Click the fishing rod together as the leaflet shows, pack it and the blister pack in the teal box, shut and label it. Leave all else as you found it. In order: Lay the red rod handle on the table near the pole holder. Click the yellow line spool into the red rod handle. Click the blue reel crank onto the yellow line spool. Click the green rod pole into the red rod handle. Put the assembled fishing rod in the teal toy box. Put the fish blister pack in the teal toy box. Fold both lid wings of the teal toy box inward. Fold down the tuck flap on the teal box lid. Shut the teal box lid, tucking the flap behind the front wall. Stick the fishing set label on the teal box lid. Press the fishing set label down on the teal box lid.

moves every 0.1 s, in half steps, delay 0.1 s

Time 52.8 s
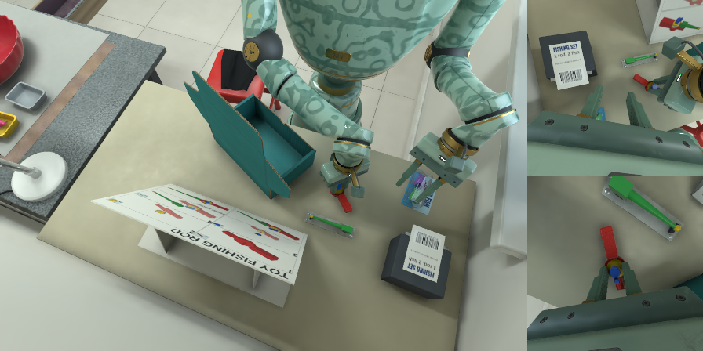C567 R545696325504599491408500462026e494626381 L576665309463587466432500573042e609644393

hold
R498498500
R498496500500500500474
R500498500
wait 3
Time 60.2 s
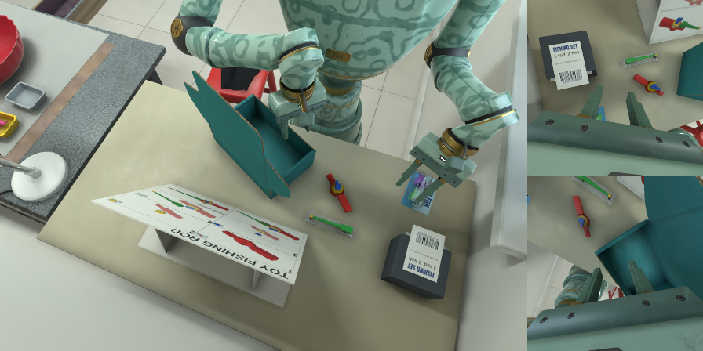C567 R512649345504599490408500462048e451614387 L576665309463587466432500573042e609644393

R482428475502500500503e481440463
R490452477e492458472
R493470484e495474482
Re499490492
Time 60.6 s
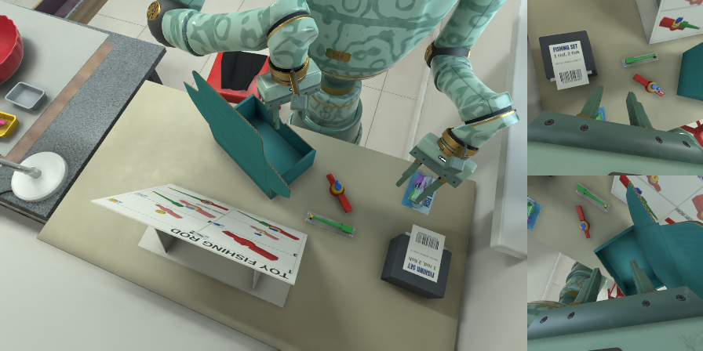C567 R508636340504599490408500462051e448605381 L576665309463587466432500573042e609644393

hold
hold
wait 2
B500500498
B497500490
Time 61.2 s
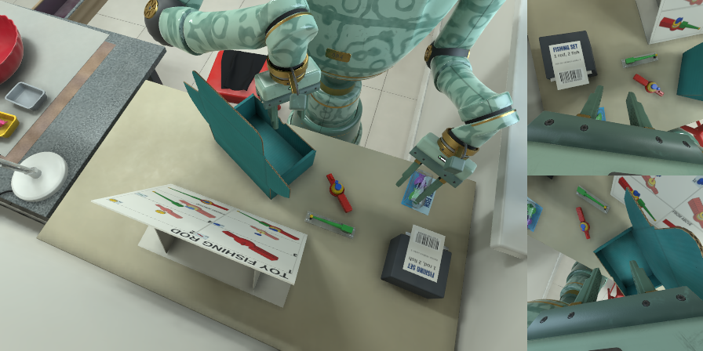C567 R508635340504599491408500462051e448604381 L576665309463587466432500573042e609644393

B493500477
B489501462
B486502450
B483502440
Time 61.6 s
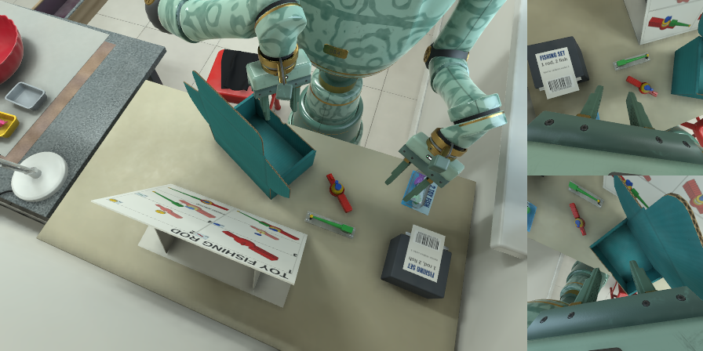C567 R502635349503599490404500472051e446604396 L566665311460587470440500580042e608644391

B481502433
B479502429
B479502428
B481502431
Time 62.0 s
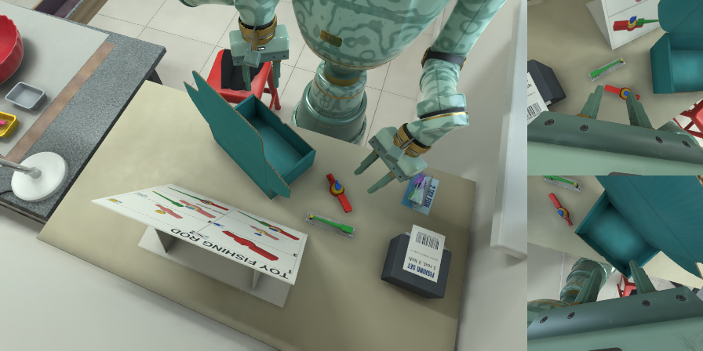C567 R493635366501599490401500490051e447604419 L549665317455587478456500590042e606644388

B482502436
B484502444
B487502456
B491501468
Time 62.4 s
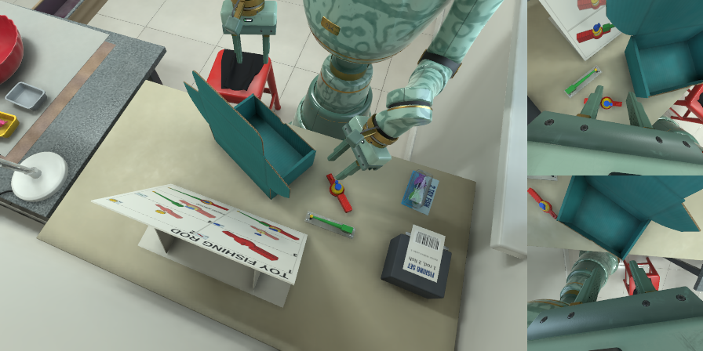C567 R488635386499599490400500510051e455605450 L533664326452587487474500597042e602644385

B495500483
hold
hold
hold
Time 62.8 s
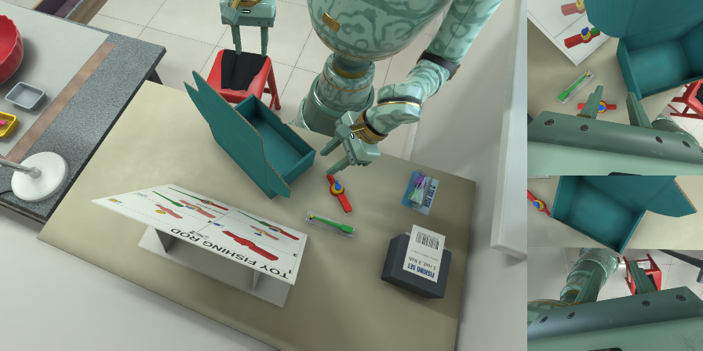C567 R488635389499599490401500513051e456605454 L531665328451587489477500597042e602644385

hold
hold
hold
hold
L503506492500504498500
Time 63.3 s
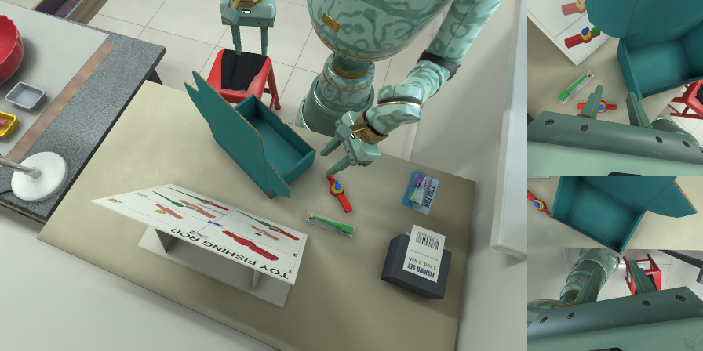C567 R488635389499599490401500513051e456604454 L531665328451587489477500597042e602644385

L509514481500510494500
L518524465499518488500
L525534450499526482500
L530544436498532478500
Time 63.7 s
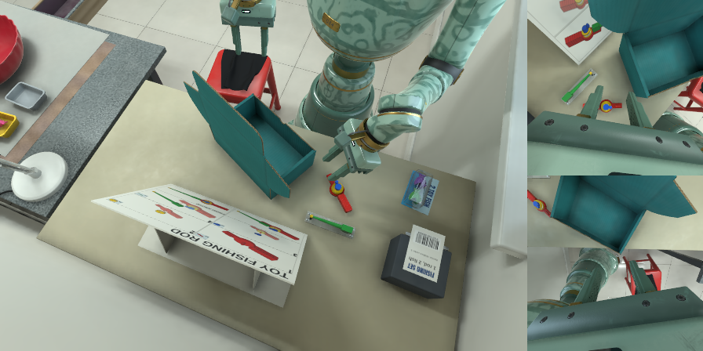C567 R488635389499599490401500513051e456605454 L534669322456590493488501599042e603644375

L533550427498536476500e498488420
L535550427496536474500
L535550427496536474500
L533546431498534476500
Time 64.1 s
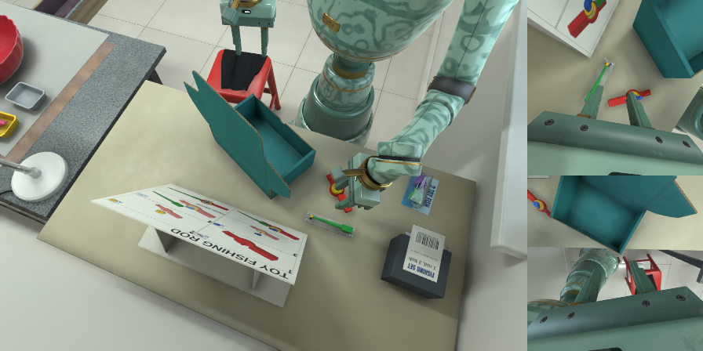C567 R488635389499599490401500513051e456605454 L541680307473596502516502599042e603640357

L528538442499528480497
L519526459497520486500
L512514475497512492500
L507506489
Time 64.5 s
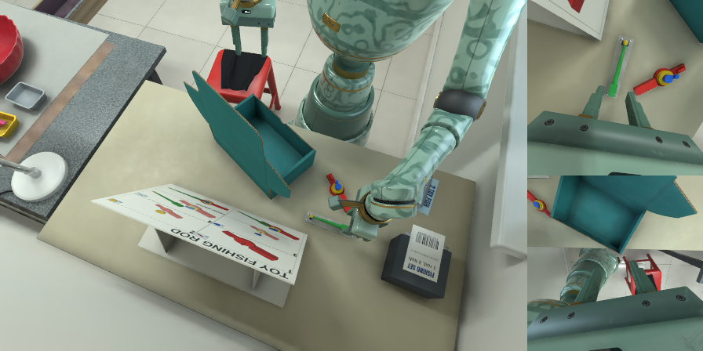C567 R488635389499599490401500513051e456605454 L546688296485599505534500594039e601637348

hold
hold
hold
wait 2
L498508502500502498500
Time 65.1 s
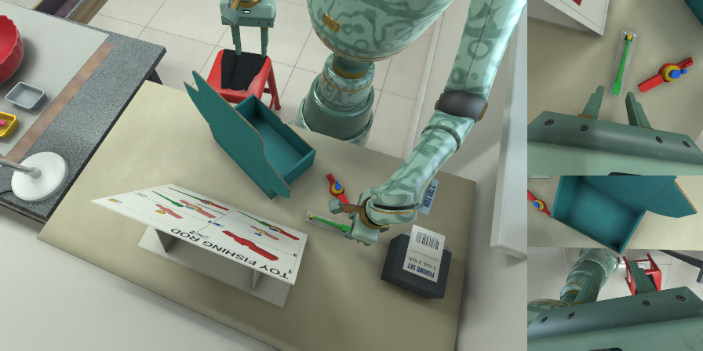C567 R488635389499599490401500513051e456605454 L547688295487599505535500594039e601636347

L498520504
L500530504
L500536506
L500532504
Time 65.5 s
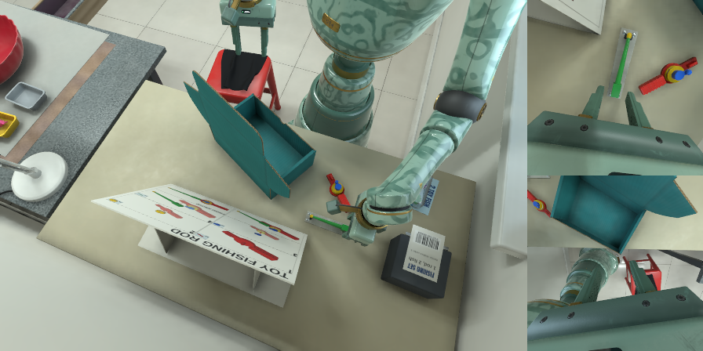C567 R488635389499599490401500513051e456605454 L546693296488599505536500593039e600637348

L500522502
L500510500
hold
hold
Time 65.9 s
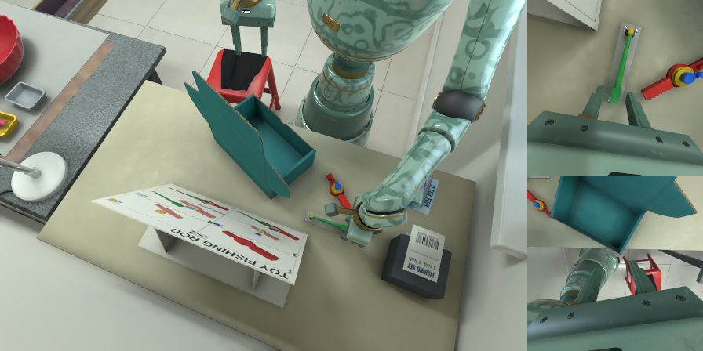C567 R488635389499599490401500513051e456605454 L546698296488599505536500593039e600637348

L500498500500500500461
hold
hold
hold
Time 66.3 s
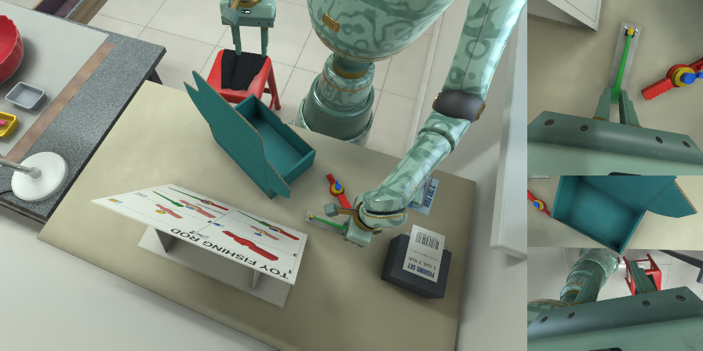C567 R488635389499599490401500513051e456605454 L546698296488599505536500593015e600637348

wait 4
R490502497500496500500 L500488502
R475504492500492500500 L500474504500502500500e500502506
R453508487500484498500 L501458510500508500500e505502508
R432512481500476498500 L502448524500516500500e511502507
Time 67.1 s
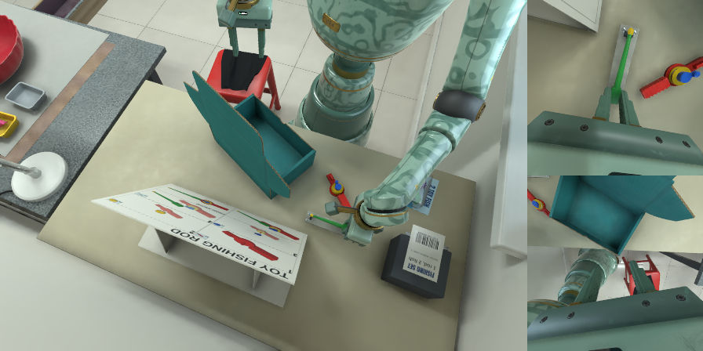C567 R484636387500599490400501508051e457607455 L546694297487599505537500593015e601637349

R418516476500470498500 L505458546500536500500e521504513
R410518474498468498500 L507478566500552498500
R406518475498466500500e507508491 L504490578502560498500
R406518475498466500500e505496482 L498492584502562498500
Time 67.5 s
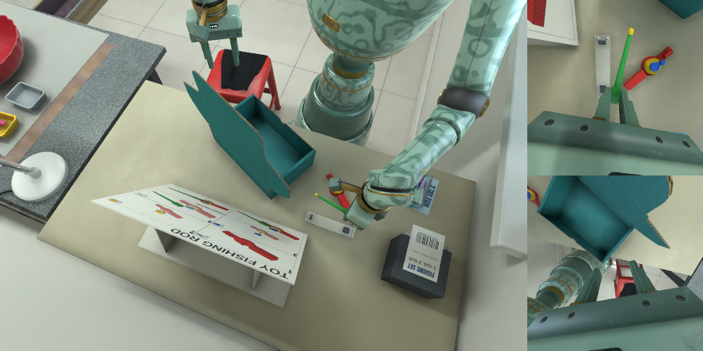C567 R466640382505599490401503486051e460610455 L547686307490599508563501578015e606638353

R412516474498470500500e508496473 L486498589502558500500
R422514477498474500500e510496467 L474504590502550500500
R445508484498480500500e508494473 L467518578502536500500
R465504490498488502500 L466530561502524500500
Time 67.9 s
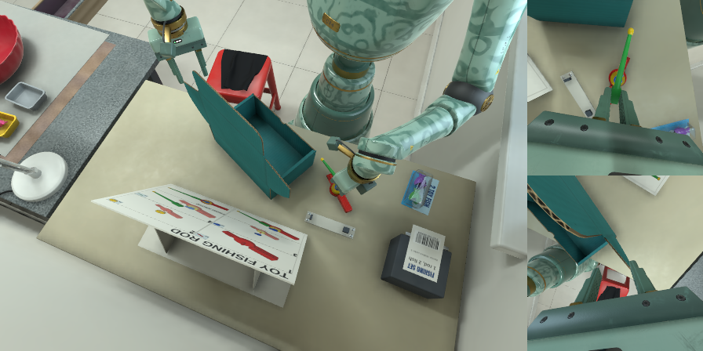C567 R448643377508599491407505465051e461609448 L543686326494599511588500547015e608640358

R486502495500494502500 L475528540502514500500
L486518523500508500500
R500498500 L495508510
hold
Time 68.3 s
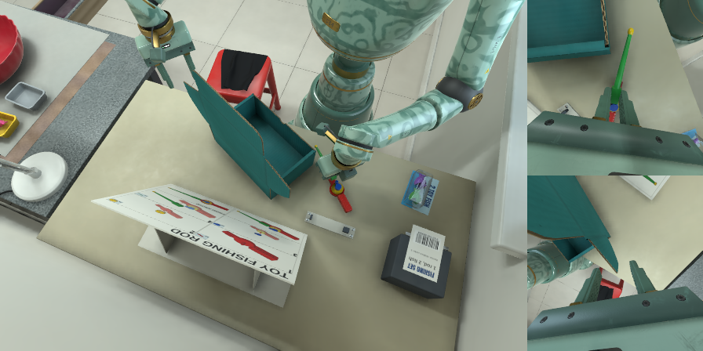C567 R445644376508599491408504461051e462608447 L539692334495599513592499538015e605641360

hold
hold
hold
L502508502
L506518504500502500500
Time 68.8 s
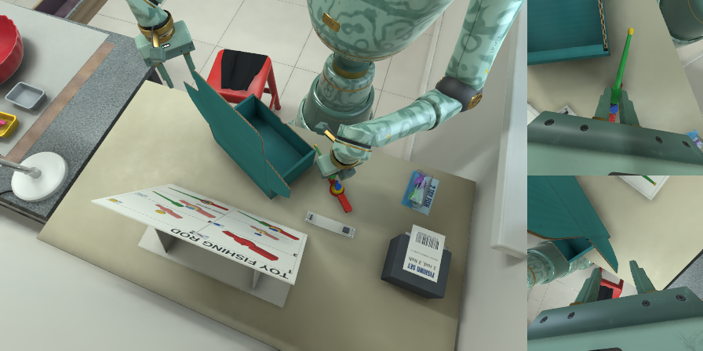C567 R445644376508599491408504461051e461608447 L539692334495599513592500538015e605641360

L508522505
L506520506
L504512504
hold
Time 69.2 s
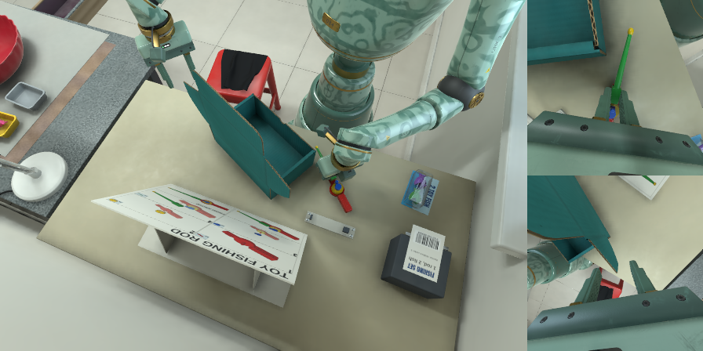C567 R445644376508599491408504461051e461608447 L540696335495599513593499538015e607641361

hold
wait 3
L500500498500498500500
L500502498
L500504500
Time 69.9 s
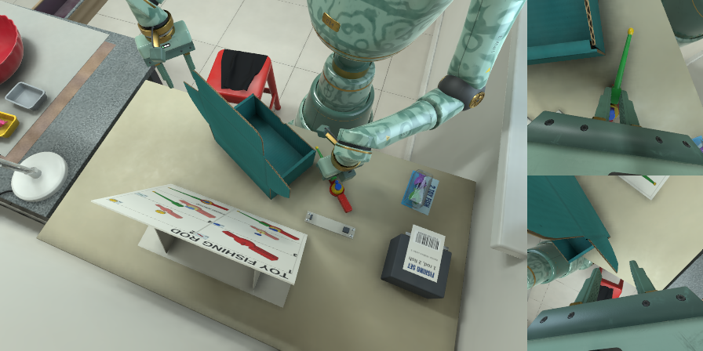C567 R445644376508599491408504461051e461608447 L540697334495599513592500538015e607641361

L500504500
L502504500
L502506500
L500508502
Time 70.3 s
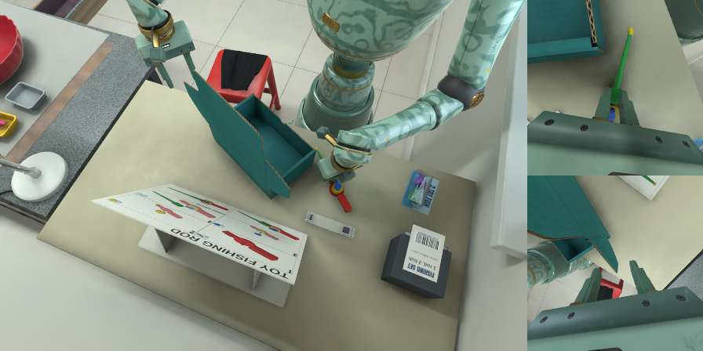C567 R445644376508599491408504461051e461608447 L540698334495599513592500539015e607641361

L500506502
L500500500
hold
hold
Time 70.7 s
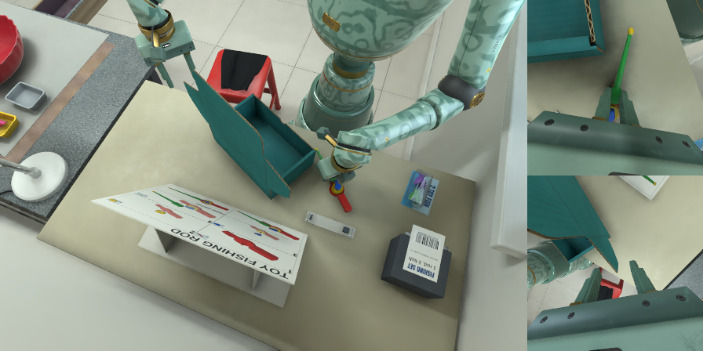C567 R445644376508599491408504461051e461608447 L540698334495599513592500539015e607641361

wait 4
L500504502
L500508502
L502512502
L502516502
L502520502
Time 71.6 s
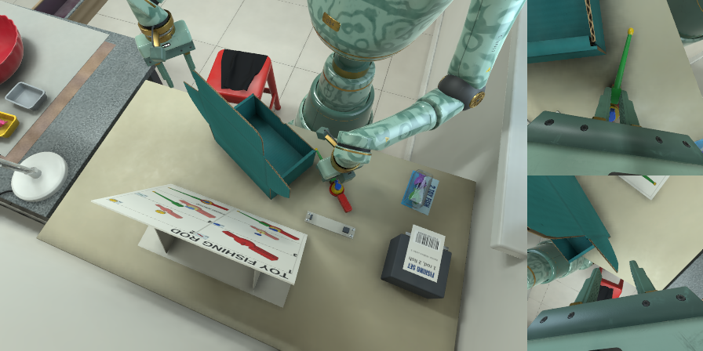C567 R445644376508599491408504461051e461608447 L540698334495599512592500538015e607641361

L502522502
L502526502
L502528502
L500502498500500500500
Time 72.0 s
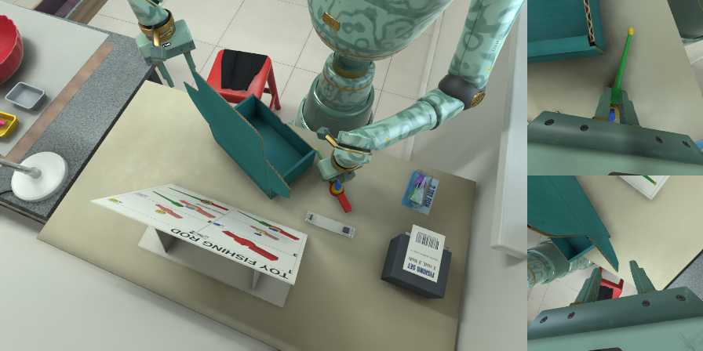C567 R445644377508599491408504461051e462608447 L540698334495599512592500538015e607641361

L500502500
L500502500
hold
hold
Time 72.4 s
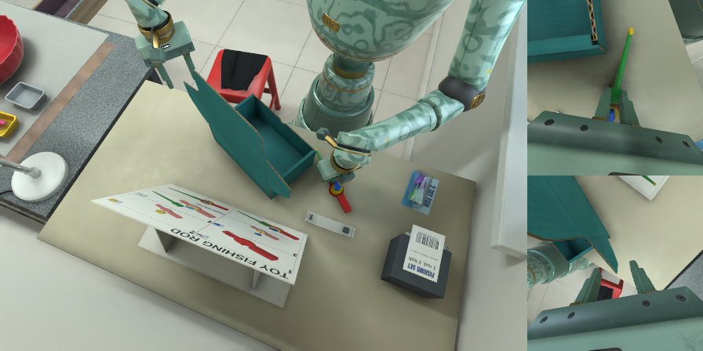C567 R445644376508599491408504461051e461608447 L540698334494599512592501538015e607641361

hold
L502492502
L502478502
L500458502
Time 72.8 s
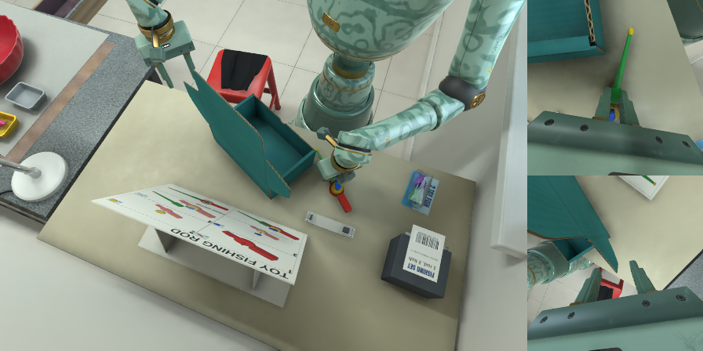C567 R445644376508599491408504461051e461608447 L540697334495599512592500538015e608641361

L498442506502498500500
L491434521502496498500e488502505
L481432537500492498500
L465436551500488500500
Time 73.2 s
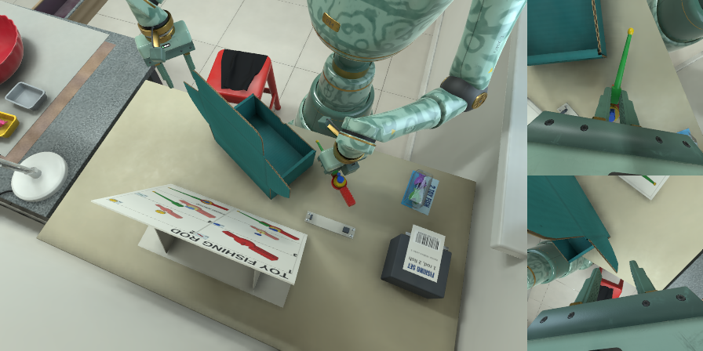C567 R445644376508599491408504461051e462608447 L539684337495599512591500541015e606641362

L452444558502486500500e463502493
L438452555502484500500e457492459
L427464547502484500500e451482437
L421478540502482500500e436482450
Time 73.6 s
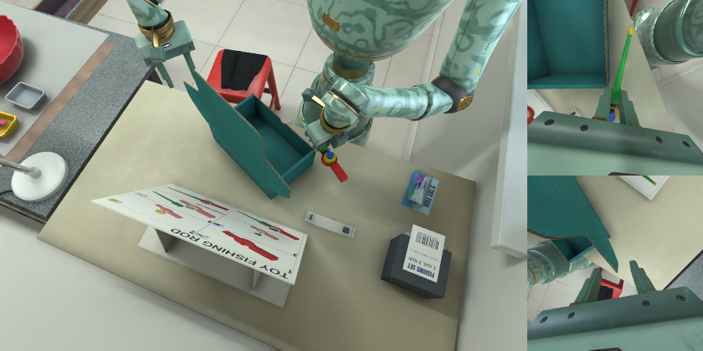C567 R445644376508599491408504461051e461608447 L527673349494599511586500551015e597640355

L414486532502480500500e421490486
L418492526502482500500e420496510
L427494521500486500500e431496517
L447494516500490502500
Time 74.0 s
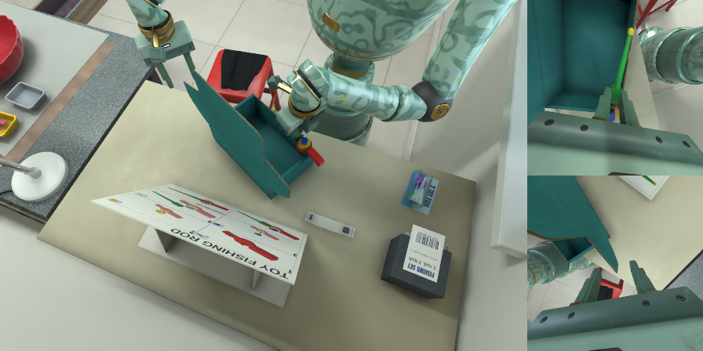C567 R445644376508599491408504461051e461608447 L509670355494599512579498561015e581638354

L469494510500494502500
L486498505
L496500502
hold
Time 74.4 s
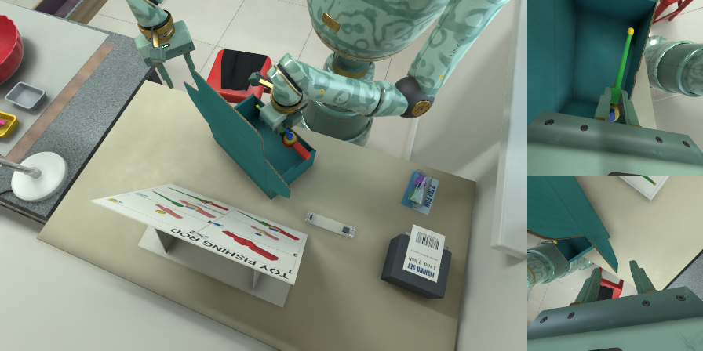C567 R445644376508599491408504461051e462608447 L503670357493599511577498564015e577637355

hold
hold
L495504508500498500500
L485510519
L476522534498496502500
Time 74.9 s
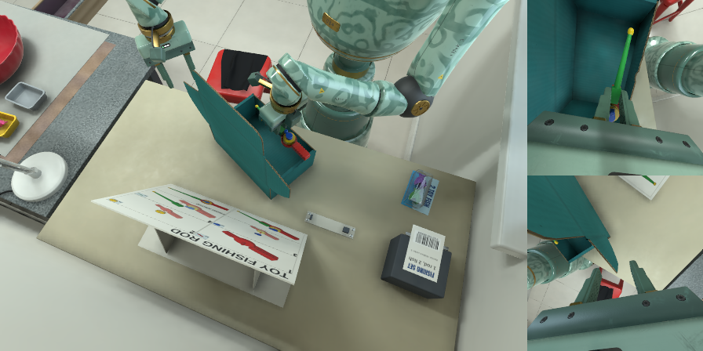C567 R445644376508599491408504461051e461608447 L503670358492599511576499565015e576637356

L473538540498496502500
L480560527
L493576511
L500580500
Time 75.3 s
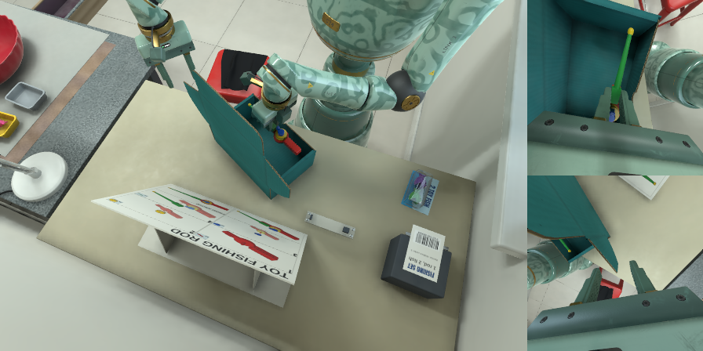C567 R445644376508599491408504461051e461608447 L497681365492599510575499566015e574638360

L502574498
L502556500
L502534500
L502516498
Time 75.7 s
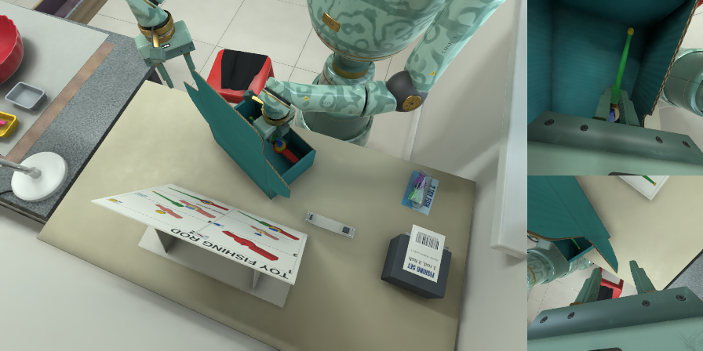C567 R445644376508599491408504461051e461608447 L497695365492599510575500566015e575639360

hold
L500498500500498500500
hold
hold
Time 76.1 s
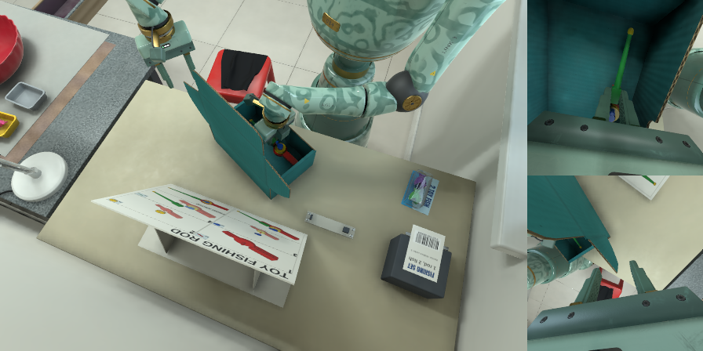C567 R445644376508599491408504461051e461608447 L498696365491599510574500567015e575639360

L502500500
L502504500
L500508500
L500508502
